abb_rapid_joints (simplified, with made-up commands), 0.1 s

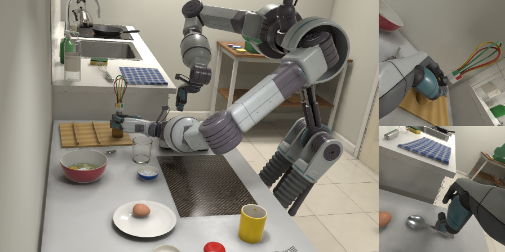R joints 116 58 -134 140 -131 102 9, 432 -341 91, 23 -2 -97, -8 -100 1, 18, tips 24 32 133, 25 85 135, 9 54 93. L joints 79 23 -102 95 136 57 19, 730 -173 103, 47 -88 -8, -88 -47 0, 17, tips 22 -39 153, 30 -76 154, 6 -77 154. Torso joints 482. Base. Camera 853 1611 808, -23 -90 -37, -97 20 11
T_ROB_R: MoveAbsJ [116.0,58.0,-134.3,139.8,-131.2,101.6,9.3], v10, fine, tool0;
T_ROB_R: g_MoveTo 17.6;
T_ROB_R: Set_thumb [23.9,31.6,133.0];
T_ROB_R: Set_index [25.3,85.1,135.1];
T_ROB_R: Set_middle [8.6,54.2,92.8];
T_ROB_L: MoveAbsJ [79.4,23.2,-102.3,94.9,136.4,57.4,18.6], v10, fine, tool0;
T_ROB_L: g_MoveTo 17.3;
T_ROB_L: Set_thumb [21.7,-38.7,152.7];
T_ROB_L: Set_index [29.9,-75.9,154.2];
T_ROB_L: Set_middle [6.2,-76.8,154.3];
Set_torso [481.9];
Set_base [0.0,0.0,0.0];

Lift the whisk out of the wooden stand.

T_ROB_R: g_MoveTo 18.1;
T_ROB_R: Set_thumb [23.9,31.0,133.2];
T_ROB_R: Set_index [24.9,85.1,135.0];
T_ROB_R: Set_middle [8.6,54.2,92.9];
T_ROB_L: g_MoveTo 2.3;
T_ROB_L: Set_thumb [24.3,-62.6,145.4];
T_ROB_L: Set_index [29.1,-59.7,148.3];
T_ROB_L: Set_middle [6.6,-67.8,150.9];
Set_base [-0.1,0.2,0.0];
